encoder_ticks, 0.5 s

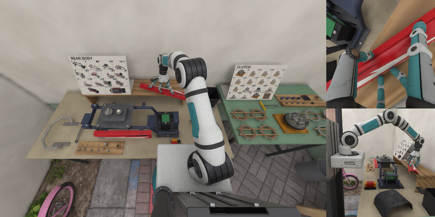R joints -16 51 70 5 65 33, 672 196 208, -12 4 -99, 93 -33 -13, 61, tips 0 -39 146, 103 -34 137, 20 29 146, -23 34 147, -106 -35 135. Torso joints 713. Base. Head 0 57. Camera 14 188 906, 54 0 -84, 0 -100 0
1867,2626,2845,2103,2788,2427,61,0,-39,146,103,-34,137,20,29,146,-23,34,147,-106,-35,135,713,0,0,2048,2049,2697

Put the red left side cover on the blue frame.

1880,2619,2867,2116,2764,2532,46,0,-16,137,100,-33,140,13,16,140,-14,11,138,-101,-33,140,713,0,0,2048,2049,2697
